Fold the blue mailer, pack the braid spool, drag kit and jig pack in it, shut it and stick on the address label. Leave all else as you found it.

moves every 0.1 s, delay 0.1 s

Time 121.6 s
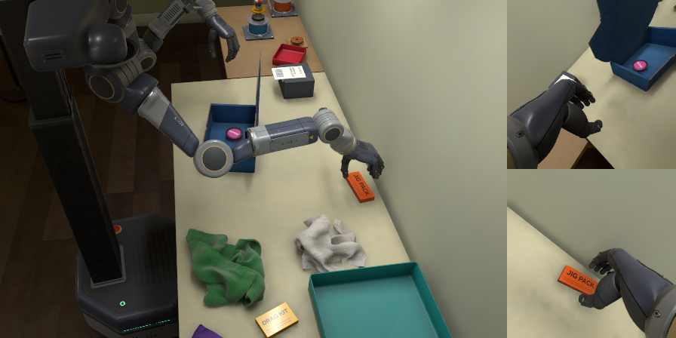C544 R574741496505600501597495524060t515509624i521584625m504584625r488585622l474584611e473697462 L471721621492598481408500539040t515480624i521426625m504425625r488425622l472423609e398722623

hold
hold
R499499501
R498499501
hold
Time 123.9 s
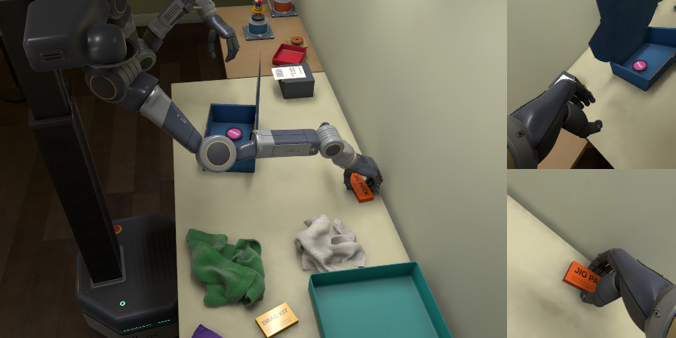C544 R577755497505600501597495523043t515517625i521574625m504575626r488575622l473578610e475698468 L470721621492598481408500539040t515480624i521426625m504425625r488425622l472423609e398722623

Rt501512498i500497499m500500499r500498499
Rt501514498i500494499m500497499r500498500
Rt501513498i500493500m500496500l500498500
Rt500513498i500492499m500495500l500497500
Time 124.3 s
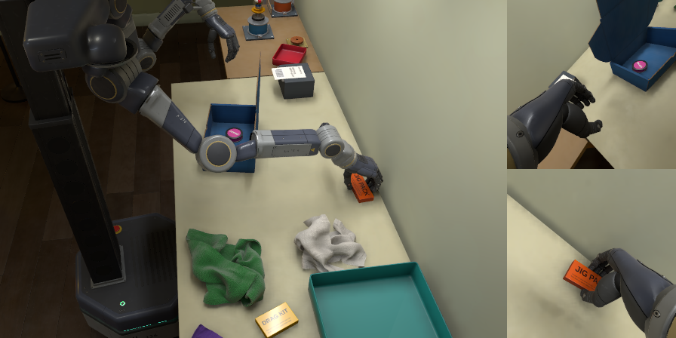C544 R577755497505600501597495523041t516520624i521575625m504576625r487576622l472575609e475698468 L470721621492598481408500539040t515480624i521426625m504425625r488425622l472423609e398722623

Rr500497499
Rt500514498i500492499l500498500
R498498500
R496490499
R493480498
R487469496500498499500
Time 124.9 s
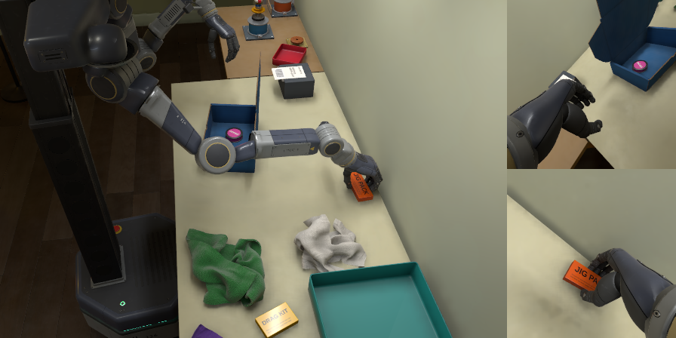C544 R576753497505600501597495523040t516519624i521574625m504575625r487575621l472572609e474699467 L471721621492598481408500539040t515480624i521426625m504425625r488425622l472423609e398722623

R478463494500495500500e488501477
R467469488500490501500e481505473
R458480482500485501500e474510473
R453487479500482501500e470512475
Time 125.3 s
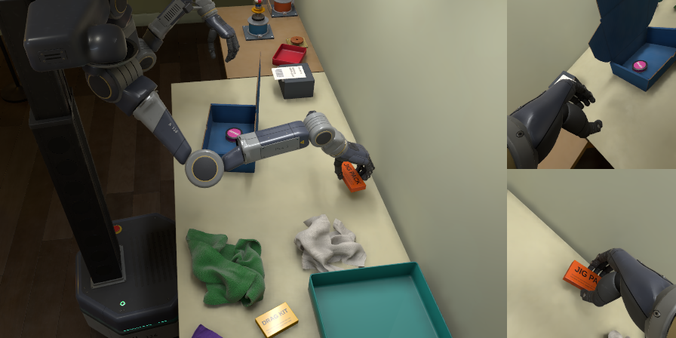C544 R565740493505600501594495533040t516519625i521574625m504575625r487575621l472572609e468701457 L470721621492598481408500539040t515480624i521426625m504425625r488425622l472423609e398722623

R452489479499481502500
R452491480499481502500
R453491480499481502500
R452491480499481502500
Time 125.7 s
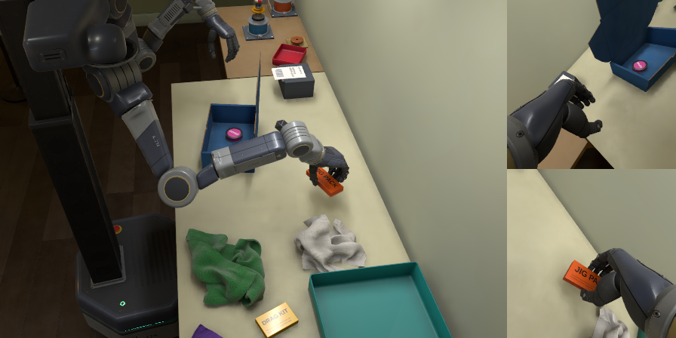C544 R545736484503600501582497557040t516519625i521574625m504575625r487575621l472572609e454706448 L470721620492598481408500539040t515480624i521426625m504425625r488425622l472423609e398721623

R451491481500481502500e473505486
R450492483500481502500e473504488
R449493486500481501500e473505491
R449495489500481501500e472506495
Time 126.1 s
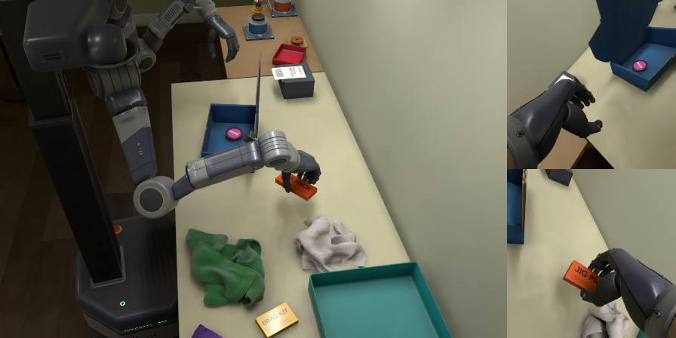C544 R524732476501600500563499578040t516519625i521574625m504575625r487575621l472572609e441710442 L470721620492598481408500539040t515480624i521426625m504425625r488425622l472423609e398722623

R448496492500482501500e472507499
R447497495500483501500e472508502
R447499498500483501500e472509505
R447499500500483501500t499514497r501498500e472509508
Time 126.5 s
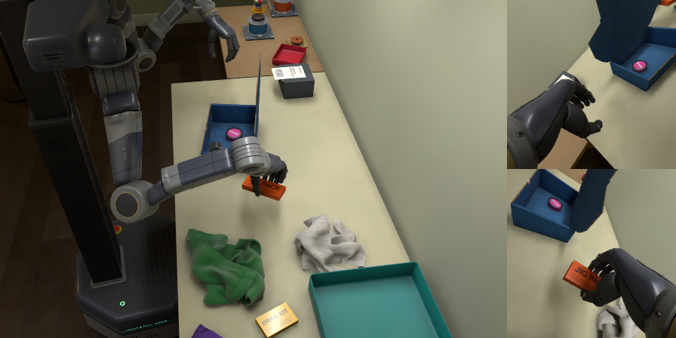C544 R502731473501600500541499591040t516519625i521574625m504575625r487575621l472572609e428713442 L470721620492598481408500539040t515480624i521426625m504425625r488425622l472423609e398721623

R448499505500483501500e474510511
R454500517500485501500e479511514
R463500530500487501500
R478499541500490501500
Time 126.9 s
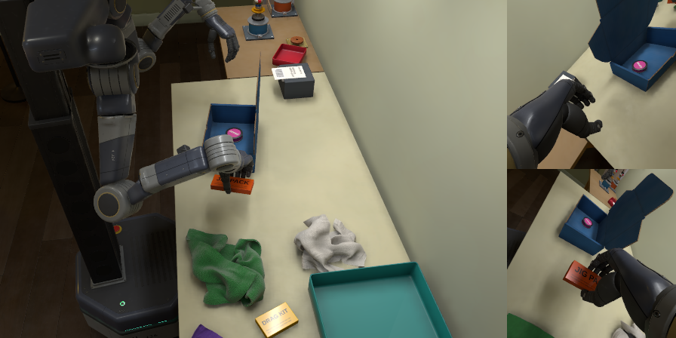C544 R482731478501600500519500598040t515519624i521574625m504575625r488575622l472572609e416718447 L470721620492598481408500539040t515480624i521426625m504425625r488425622l472423609e398722623

R492499549500494501500
R500500552500496501500
R502500552501497500500
R503499552501498500500
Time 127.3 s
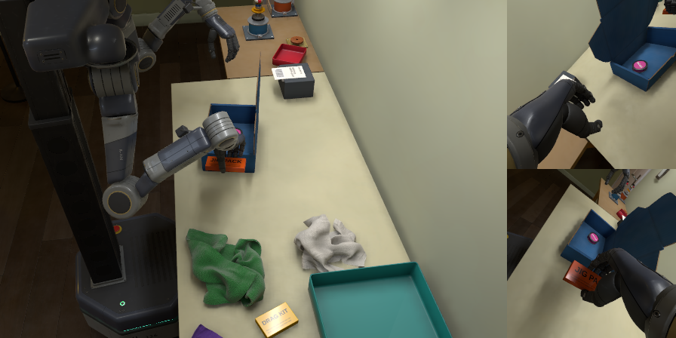C544 R479731499500600499510501600040t515519624i521574625m504575625r488575622l472572609e418722453 L471721621492598481408500539040t515480624i521426625m504425625r488425622l472423609e398721623

R503498551500498500500e526498502
R504499551e530496501
R504499549501498499500e532496504
R503499543e530496506
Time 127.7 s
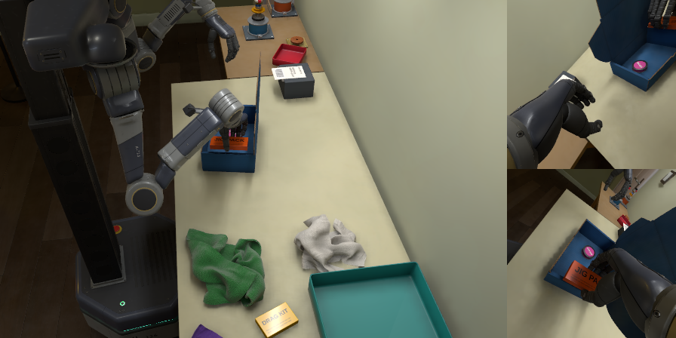C544 R480731521500600499507501600040t515519624i521574625m504575625r488575622l472572609e430721455 L470721621492598481408500539040t515480624i521426625m504425625r488425622l472423609e398721623

R502499534501499500500
R501499519
R500498506
hold
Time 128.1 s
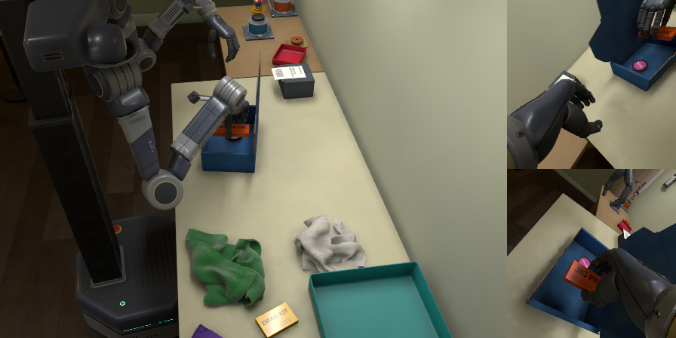C544 R481731534499600500505500600040t515519624i521574625m504575625r488575622l472572609e440720458 L471721621492598481408500539040t515480624i521426625m504425625r488425622l472423609e398722623

R500499499
R500502499
R499514501
R499528502
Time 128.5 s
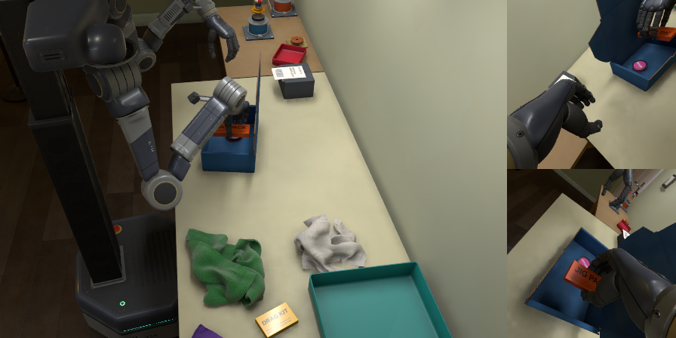C544 R481732534500600500505500600040t515519624i521574625m504575625r488575622l472572609e440720458 L470721621492598481408500539040t515480624i521426625m504425625r488425622l472423609e398722623

R498536501t501514497i499492498m501495498r500498500
R498538500
R499531499
R499522499e486503505
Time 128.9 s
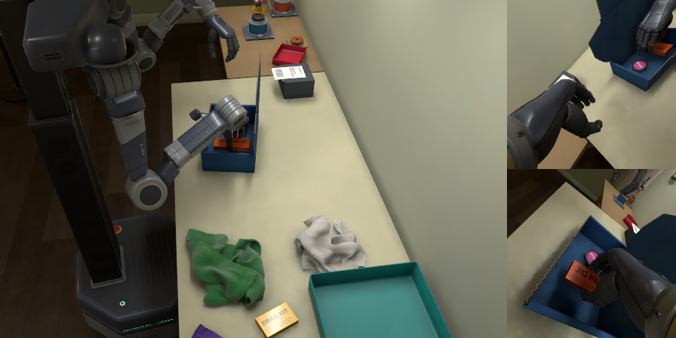C544 R481748534499600500505500600040t515519624i521574625m505574625r488575622l472572609e429725463 L470721621492598481408500539040t515480624i521426625m504425625r488425622l472423609e398722623

R499515499e491502502
R499512500t500511498i500495499m500497499e494502502
R499507500t500504500i500498500m500499500r500499500
Rt500499500i500501500m500501500r500501500l500501500
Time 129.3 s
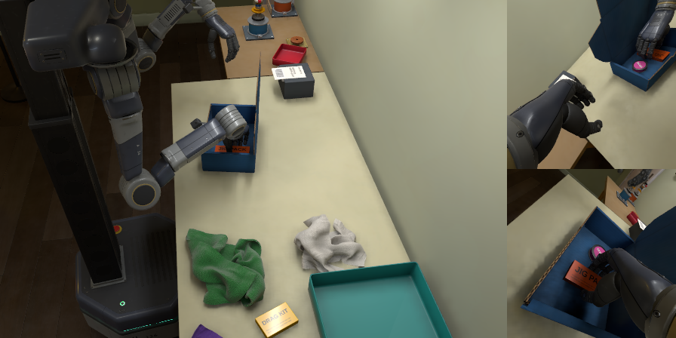C544 R481754534500600500505500600041t515519624i521574625m505574624r488575622l472572609e424726465 L470721621492598481408500539040t515480624i521426625m504425625r488425622l472423609e398722623

Rt500498500i500503500m500503500r500503500l500503500
Rt500497500i500504500m500504500r500504500l500504500
Rt500496500i500504500m500504500r500505500l500505500
Rt500492500i500505500m500505500r500506500l500509500
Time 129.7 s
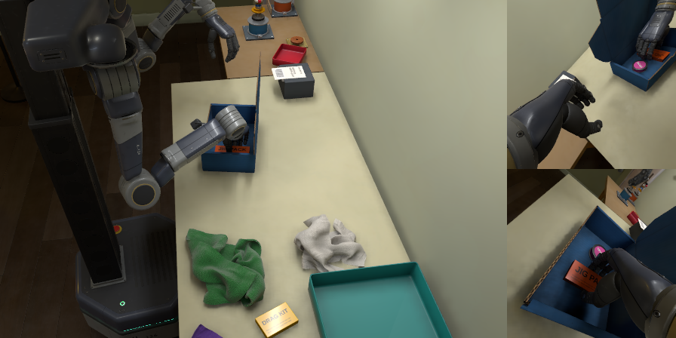C544 R481754534500600500505500600046t515516624i521577625m504578625r488578622l472575609e424726465 L470721621492598481408500539040t515480624i521426625m504425625r488425622l472423609e398721623

Rt500492500
Rt500493500i500503501m500503501l500506500
Rl500503500
Rt500499500
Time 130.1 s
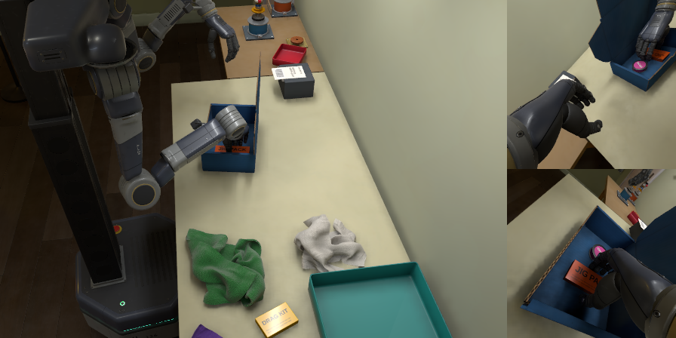C544 R481754534500600500505500600058t515508624i521581625m504582625r488583622l472584609e424726465 L470721621492598481408500539040t515480624i521426625m504425625r488425622l472423609e398721623

Rt500502500i500502500
Rt500503500m499501500
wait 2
R499485500i500501499
R499469500
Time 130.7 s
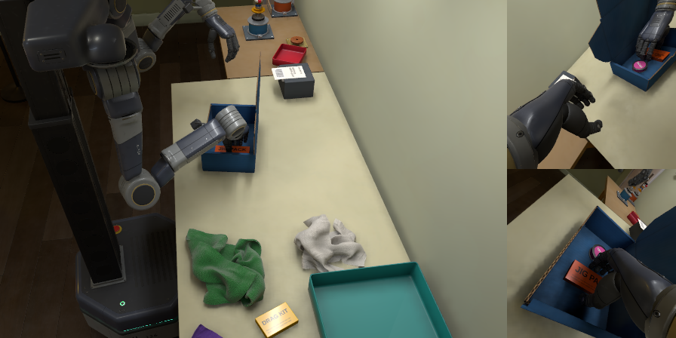C544 R481754534500600500505500600058t515510624i521583626m504583625r488583622l472585609e424726465 L470721621492598481408500539040t515480624i521426625m504425625r488425622l472423609e398721623

R498457499
R497452495500501500500t500496500i500504500m500504500r500505500l500504500
R496459480500505500500t500492500i500508501m500508500r500509500l501505499
R495472464500508500500
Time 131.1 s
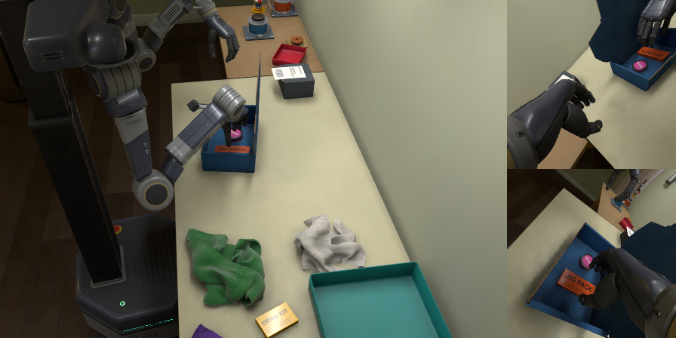C544 R480735533500600500507500600062t515509624i521586625m503585625r488586622l472588609e434723461 L470721621492598481408500539040t515480624i521426625m504425625r488425622l472423609e398721623

R495486452500510500500l500504499e471503494
R495497447500511500500e462506500
R495501446500511500500
R496502446500511501500
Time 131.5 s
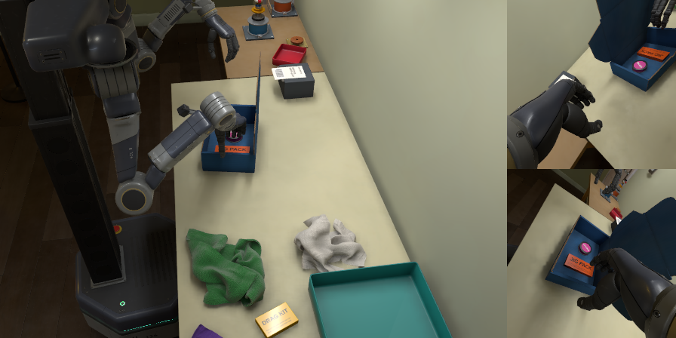C544 R479730512501600501522499598074t515503624i521592626m503591625r488592622l473591609e423724459 L470721620492598481408500539040t515480624i521426625m504425625r488425622l472423609e398722623

R497502446499512501500
R499502446499514500500e483503512
R504502446500517500500e492505516
R509501447500520501500e501503511
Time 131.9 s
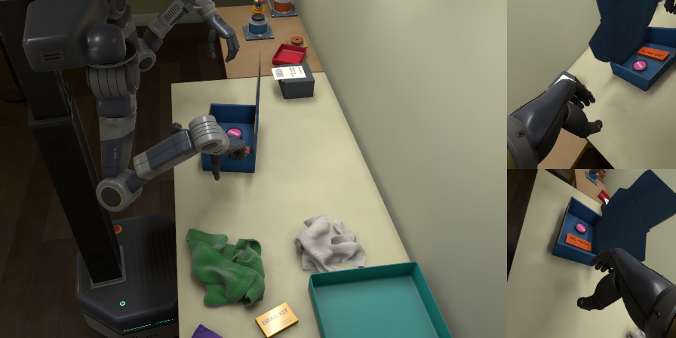C544 R479730489501600500541499591074t515503624i521592626m503591625r488592622l473592608e412726464 L470721621492598481408500539040t515480624i521426625m504425625r488425622l472423609e398722623

R514501449499524501500e506502505
R519501450499527500500e510501502
R523501451500529500500e513501500
R526500452500530500500e515499498
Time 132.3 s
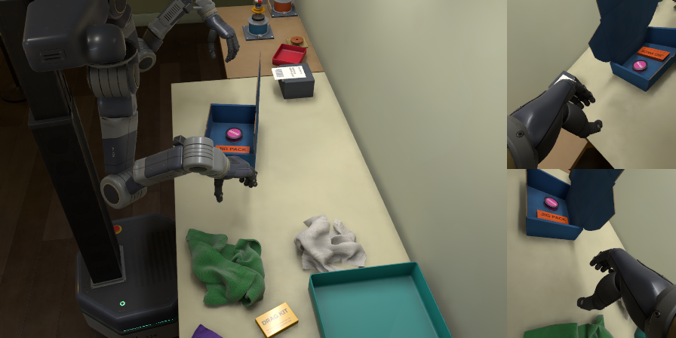C544 R486731467500600501571499570074t515503624i521592626m503591625r488592622l473592608e414727467 L470721621492598481408500539040t515480624i521426625m504425625r488425622l472423609e398722623

R526500453499531500500e512498493
R525501453499532500500
R523502452499532499500
R521502452499532499500
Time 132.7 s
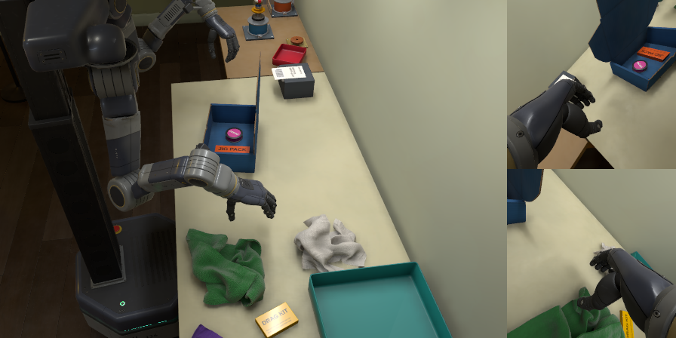C544 R497731447500600501595500531074t515503624i521592626m503591625r488592622l473592608e419726464 L470721620492598481408500539040t515480624i521426625m504425625r488425622l472423609e398722623

R518503452499532500500
R516503452499532500500
R513504453499531500500
R511505453499531499500e507494488
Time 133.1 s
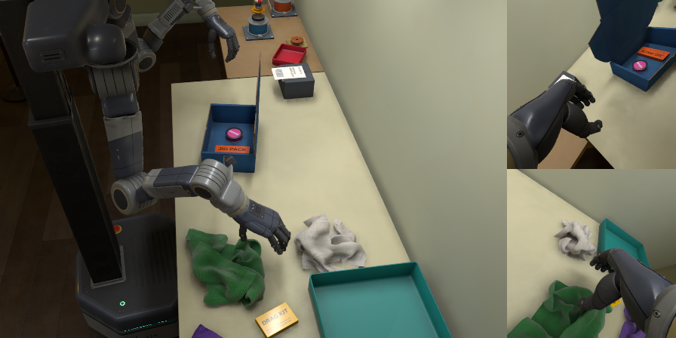C544 R505732426500600501599501484074t515503624i521592626m503591625r488592622l473592608e423724459 L470721620492598481408500539040t515480624i521426625m504425625r488425622l472423609e398721623

R510505452499532499500e508493487
R509505452499532500500e512491487
R509506453499532500500e516490486
R509506454499531500500e518488485
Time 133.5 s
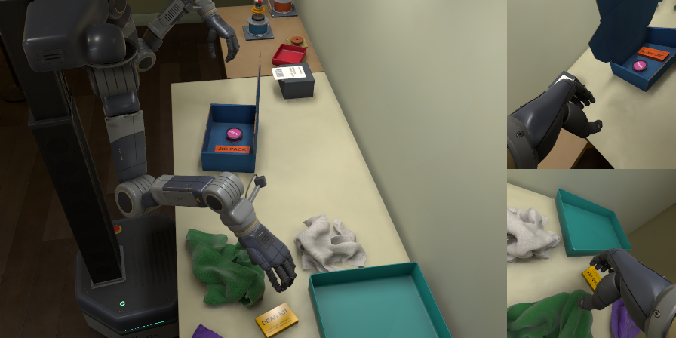C544 R509734406500600501581501441074t515503624i521592626m503591625r488592622l473592608e427720453 L470721620492598481408500539040t515480624i521426625m504425625r488425622l472423609e398721623

R509505458499528500500e519487486
R507503465499524500500e517487488
R503502480499514499500
R500500493499505499500
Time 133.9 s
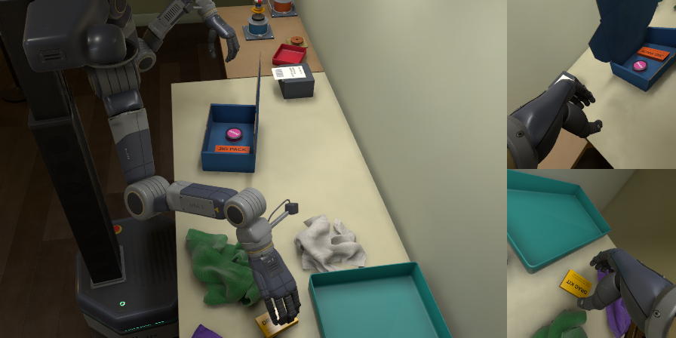C544 R513736389500600501552501415074t515503624i521592626m503591625r488592622l473592608e435715447 L471721620492598481408500539040t515480624i521426625m504425625r488425622l472423609e398721623

R499499500499501500500
R499499501
R499501501
R499511501
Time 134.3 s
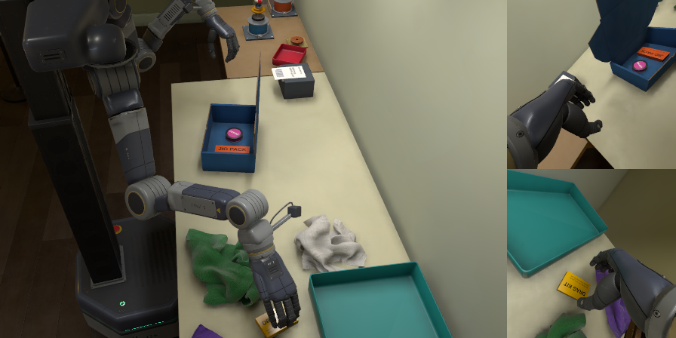C544 R513737388500600500551500414074t515503624i521592626m503591625r488592622l473592608e436714446 L470721620492598481408500539040t515480624i521426625m504425625r488425622l472423609e398721623

R499520501
R499525501
R499526502
R499523501
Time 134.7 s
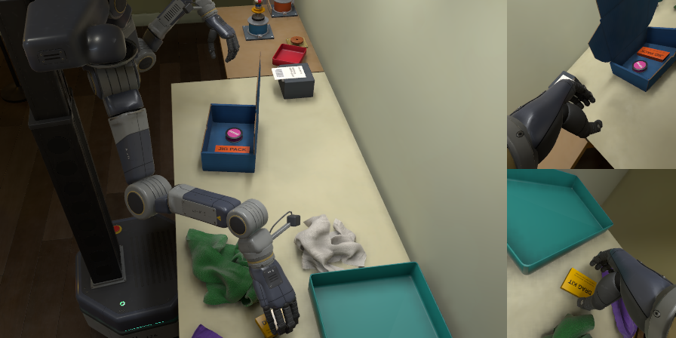C544 R513746389500600500551500414074t515503624i521592626m503591625r488592622l473592608e434716449 L470721620492598481408500539040t515480624i521426625m504425625r488425622l472423609e398721623

R499519501
R499516500
R498513500
R498508501
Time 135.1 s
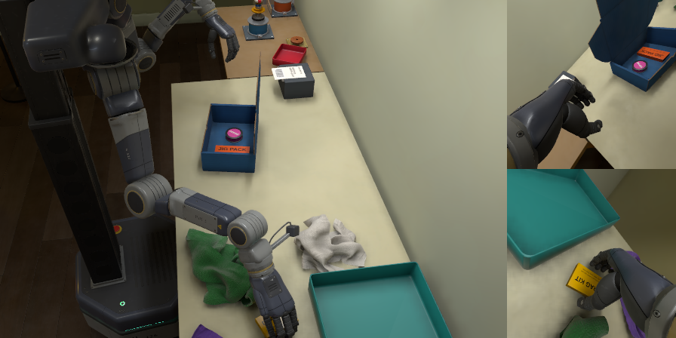C544 R513754389500600500551500414074t515503624i521592626m503591625r488592622l473592608e433718451 L470721620492598481408500539040t515480624i521426625m504425625r488425622l472423609e398721623

hold
Rm501501500
R499500500
Rt500504500i500497500m501496500r500496500l500495501
Rt500512500i500490500m500488500r500489500l500487501
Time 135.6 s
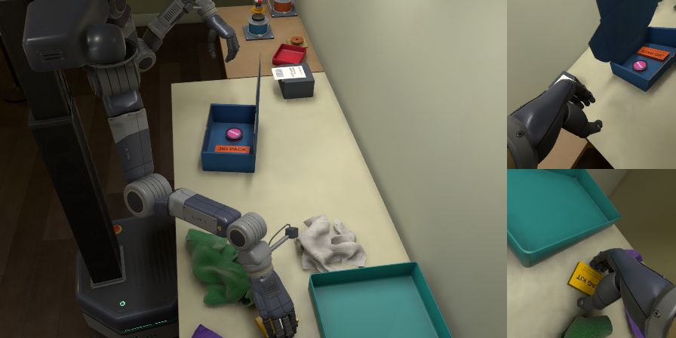C544 R513755389500600500551500414074t515502624i521592626m504591625r488592622l473592608e433719452 L470721620492598481408500539040t515480624i521426625m504425625r488425622l472423609e398721623

Rt500512500i500490500m500488500r500489500
Rt500511500i500490500m500489500r500489500
Rt500503500i500496500m500495500r500495500
Rt500498500i500496500m500501500r500497500
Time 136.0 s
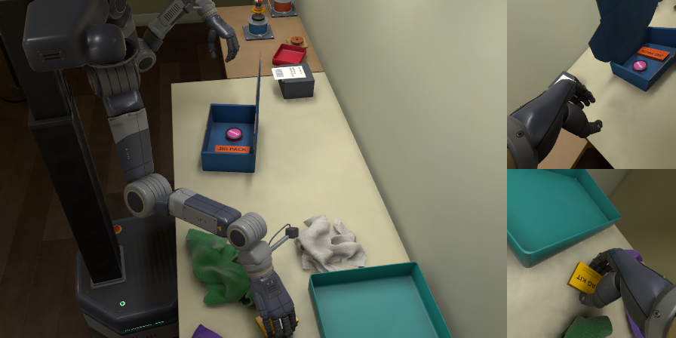C544 R513755389500600500551500414053t516513625i521581626m504580625r488579622l473579609e433719452 L470721620492598481408500539040t515480624i521426625m504425625r488425622l472423609e398721623

Rt499501500i500499500m500499500r500499500l500498500
Rt500508499i500497499
Rt500513498i500494499m500496499r500498499
Rt500514498i500493499m500496499r500497499
Rt500514498i500491499m500493499
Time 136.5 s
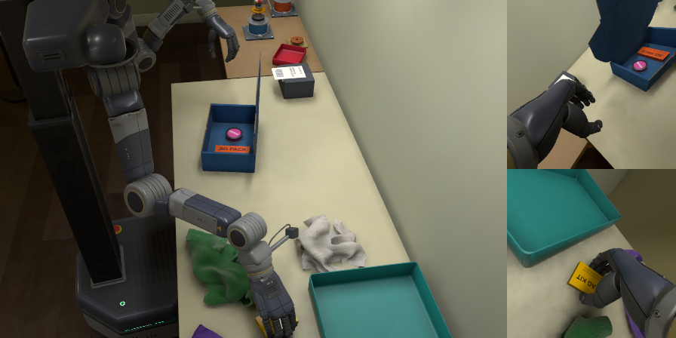C544 R513755389500600500551500414051t516513624i521580625m504580625r487579622l473577609e433719452 L470721620492598481408500539040t515480624i521426625m504425625r488425622l472423609e398721623

Rl499498500
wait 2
R499489500
R499477501
R500462501499499500500e503493489
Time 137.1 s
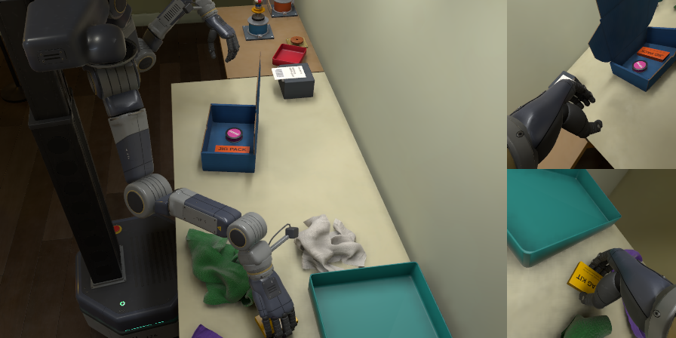C544 R513754389500600500551500414050t516513624i521579625m504578625r487578621l472575609e433719452 L470721620492598481408500539040t515480624i521426625m504425625r488425622l472423609e398721623

R499455504500497500500e503491487
R496456515500489500500e499495492
R493463529500481500500e492502499
R490477540500474500500
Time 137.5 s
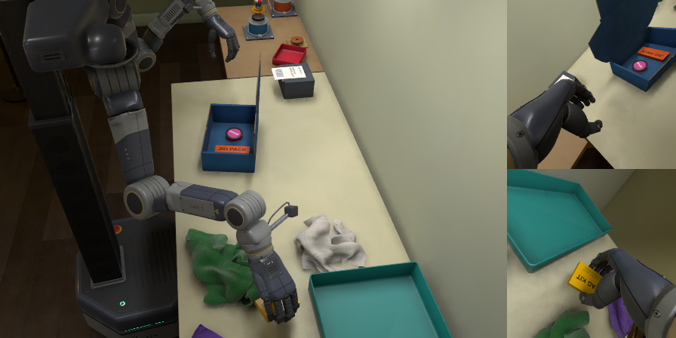C544 R513737392500600500557500418050t516513624i521579625m504578625r487578621l472575609e434716448 L470721620492598481408500539040t515480624i521426625m504425625r488425622l472423609e398721623

R489491546500470501500
R489498548501468501500
R490500547501468500500t499515498m500495499
R489500547501468500500
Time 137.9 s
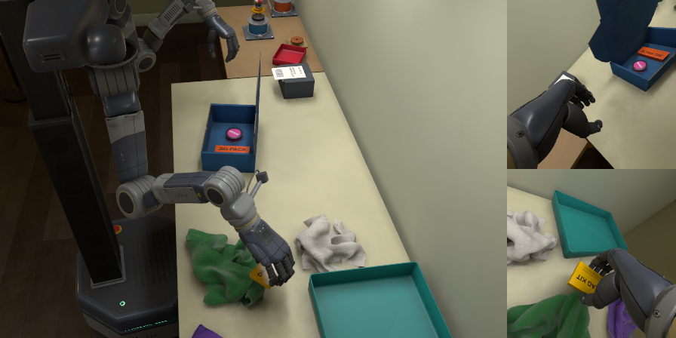C544 R508731410500600499586500449050t516513624i521579625m504578625r487578621l472575609e427721453 L470721620492598481408500539040t515480624i521426625m504425625r488425622l472423609e398722623

R488501548501468500500
R486500548500468500500e488506512
R484500548500468500500
R481500548501468500500
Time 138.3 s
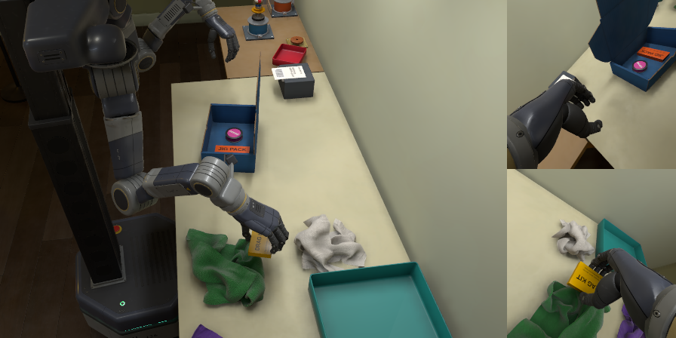C544 R503731431500600499600500494050t516513624i521579625m504578625r487578621l472575609e422724459 L470721620492598481408500539040t515480624i521426625m504425625r488425622l472423609e398721623

R479501548501468501500
R476501547501468501500
R474500548501468500500
R473500548501469500500
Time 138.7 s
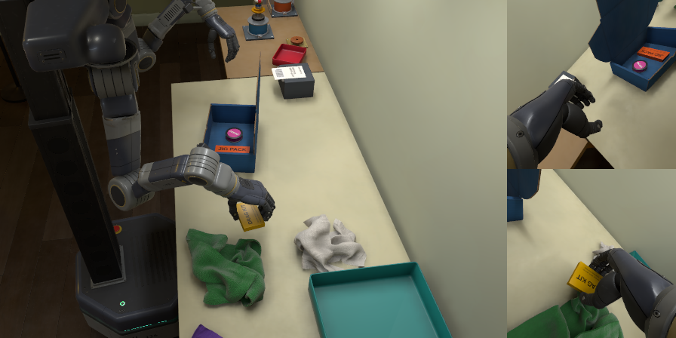C544 R495731451500600499591501541050t515513624i521579625m504578625r487578621l472575609e419726465 L470721620492598481408500539040t515480624i521426625m504425625r488425622l472423609e398721623

R473500548501469501500e494504513
R475500549501470501500e495503512
R478501549501472501500
R483501551501475501500
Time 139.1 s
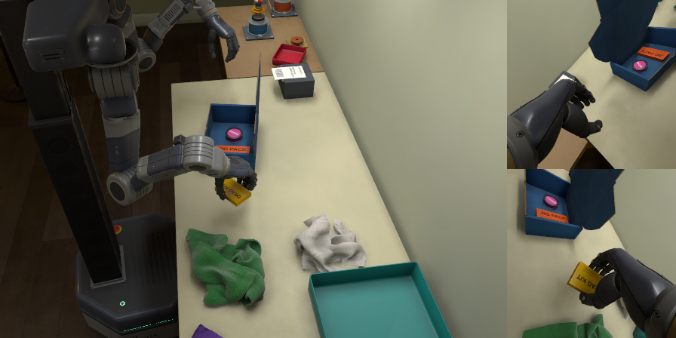C544 R483731472500600499564500577050t515513624i521579625m504578625r487578621l472575609e416728472 L470721621492598481408500539040t515480624i521426625m504425625r488425622l472423609e398721623

R489500553501479500500
R494500554501483500500
R499500554500486500500
R502500553500487500500
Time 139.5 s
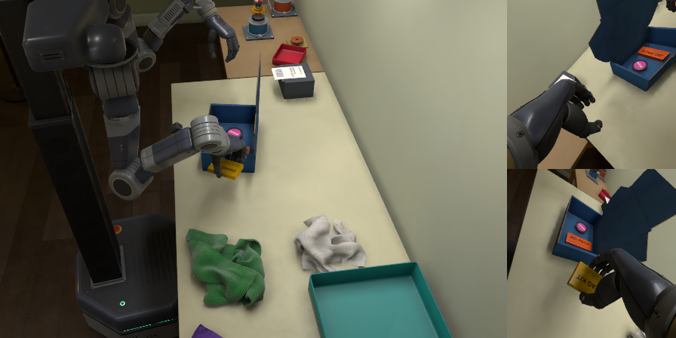C544 R478731495500600499535500594050t515513624i521579625m504578625r487578621l472575609e416729478 L470721621492598481408500539040t515480624i521426625m504425625r488425622l472423609e398721623

R504500552501488500500e519496480
R504500553501489500500e526493477
R504499551501490500500
R504499546501491500500
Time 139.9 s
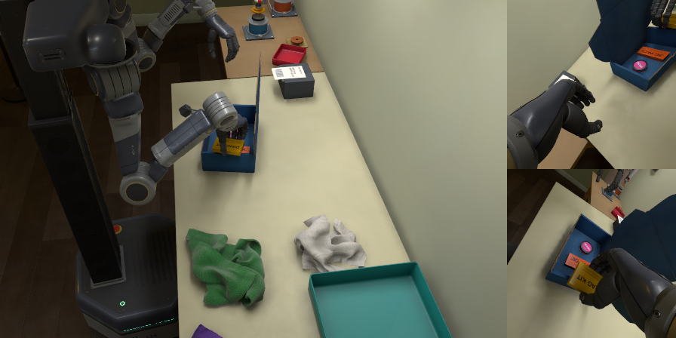C544 R480731518500600499517501599050t515513624i521579625m504578625r487578621l472575609e424728470 L470721621492598481408500539040t515480624i521426625m504425625r488425622l472423609e398721623

R503499537501493500500
R502499521501496500500
hold
hold
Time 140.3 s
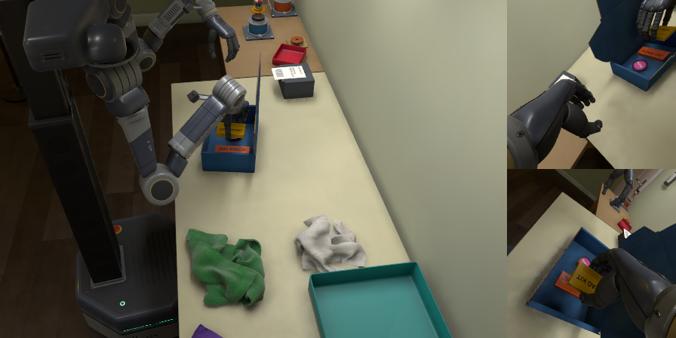C544 R481731534499600499506501600050t515513624i521579625m504578625r487578621l472575609e437724467 L471721621492598481408500539040t515480624i521426625m504425625r488425622l472423609e398721623

R499500498501500499500
hold
hold
R500499500
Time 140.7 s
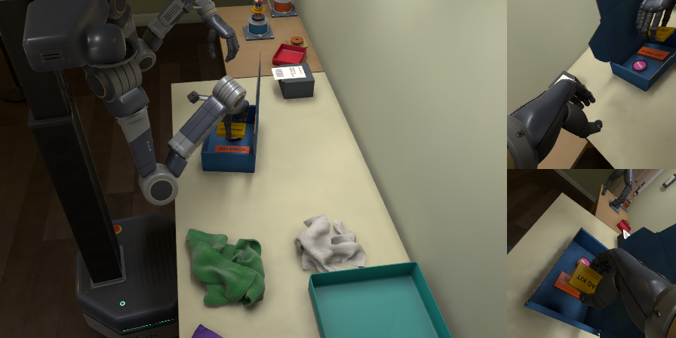C544 R481731534500600500506500600050t515513624i521579625m504578625r487578621l472575609e436724467 L470721621492598481408500539040t515480624i521426625m504425625r488425622l472423609e398721623

hold
R499506499
R499519499
R499529500
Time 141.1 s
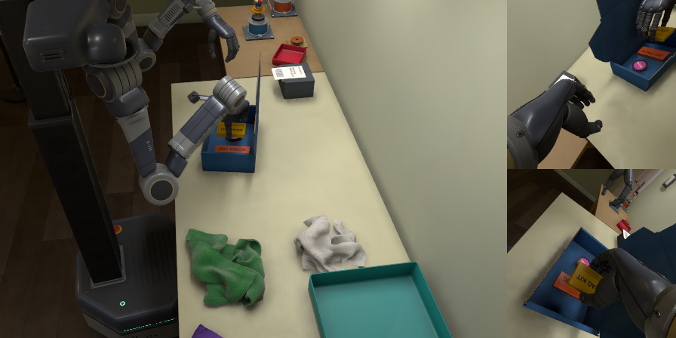C544 R481732534500600500506500600050t515513624i521579625m504578625r487578621l472575609e435725468 L470721621492598481408500539040t515480624i521426625m504425625r488425622l472423609e398721623

R499532500
R498528499
R499521499
R499515500
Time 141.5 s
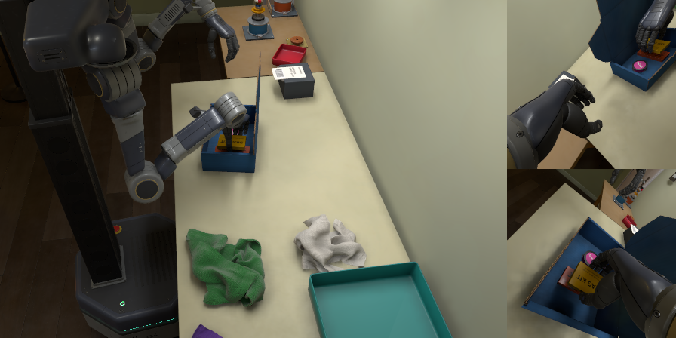C544 R481745534500600500506500600050t515513624i521579625m504578625r487578621l472575609e424728474 L470721621492598481408500539040t515480624i521426625m504425625r488425622l472423609e398721623

R499512499
R499508499t499508500i500496500m500497500r500499500
Rt499500500i500499500m500499500r500499500
Rt500499500i500502500m500502500r500502500l500502500
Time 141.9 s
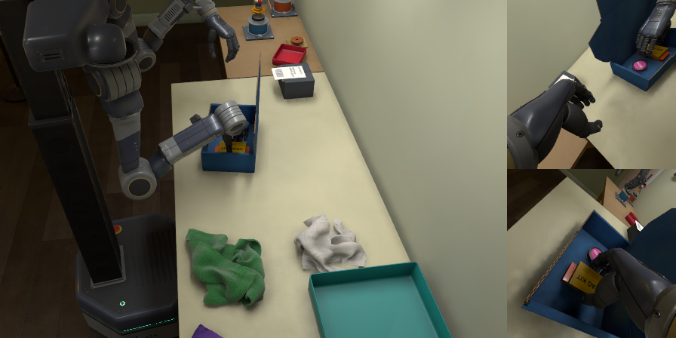C544 R481751534500600500506500600051t515513624i521579625m504578625r487578621l472575609e420729478 L470721621492598481408500539040t515480624i521426625m504425625r488425622l472423609e398721623

Rt500498500i500503500m500503500r500503500l500503500
Rt500497500i500504500m500504500r500505500l500505500
Rt500493500i500507500m500508500r500509500l500511500
Rt500495500r500507500l501510500
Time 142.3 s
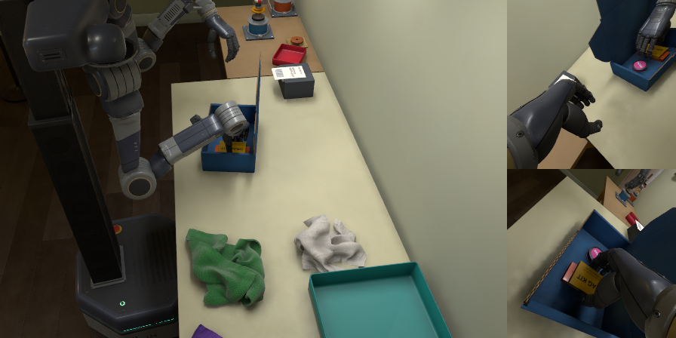C544 R481751534500600500506500600058t515510624i521582625m504582625r487582621l472579609e420729478 L470721621492598481408500539040t515480624i521426625m504425625r488425622l472423609e398721623

hold
hold
Rl500502500
hold
hold
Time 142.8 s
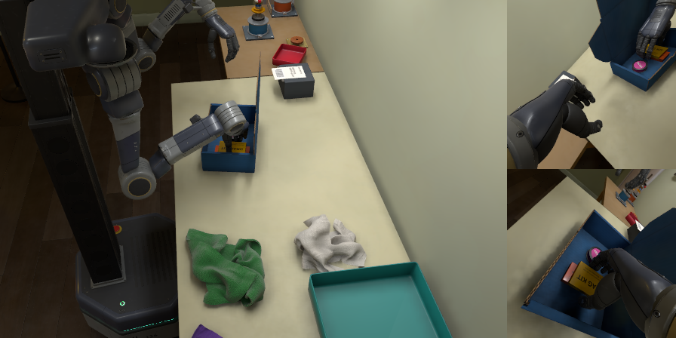C544 R481751534500600500506500600067t515505624i521587625m504588625r487588621l473589609e420729478 L470721621492598481408500539040t515480624i521426625m504425625r488425622l472423609e398721623

hold
hold
R499500498
hold
hold
